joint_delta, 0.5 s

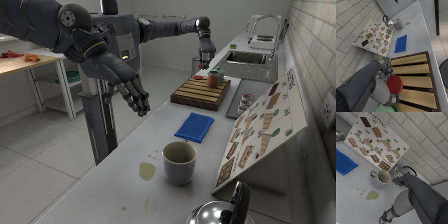R joints 34 123 -31 129 101 -45 26, 388 -412 1125, 0 0 -100, 100 0 0, 96, tips 15 -12 123, 21 106 124, 4 106 125, -13 107 122, -28 104 102. L joints 66 79 -56 125 101 -65 -15, 420 250 1059, 1 0 -100, -52 85 0, 52, tips 15 -13 125, 24 -79 126, 7 -80 125, -10 -42 56, -22 -42 51. Torso joints 716. Base. Camera 681 -808 1364, -35 80 -48, 92 40 0

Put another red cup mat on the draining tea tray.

R501501499501500501500500t500500500 L381577436590432650470485t500488499i499506500m500507499r500500500l500500500 B500500500
